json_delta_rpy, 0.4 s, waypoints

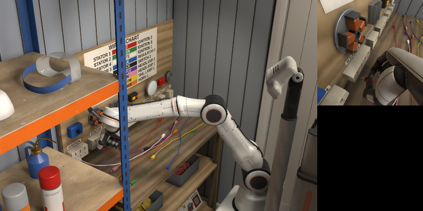R 736 215 50, 41 22 -88, 8 -98 -21, 0, tips 26 53 155, 27 80 157, 9 64 89, -14 61 79, -31 59 72. Base. Camera -291 1284 1011, 50 -74 -45, -83 -56 1

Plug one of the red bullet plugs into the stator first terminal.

{"arm": {"position": {"x": -0.1, "y": 0.3, "z": 0.0}, "rotation": {"roll": -0.2, "pitch": 0.3, "yaw": -0.5}, "thumb": {"thumb_x": 2.3, "thumb_y": 20.7, "thumb_z": -11.9}, "index": {"index_x": 3.6, "index_y": -19.9, "index_z": -12.7}, "middle": {"middle_x": 0.0, "middle_y": -0.3, "middle_z": 0.5}, "ring": {"ring_x": -0.2, "ring_y": 0.4, "ring_z": -0.6}, "little": {"little_x": 0.6, "little_y": -0.2, "little_z": 0.7}}}
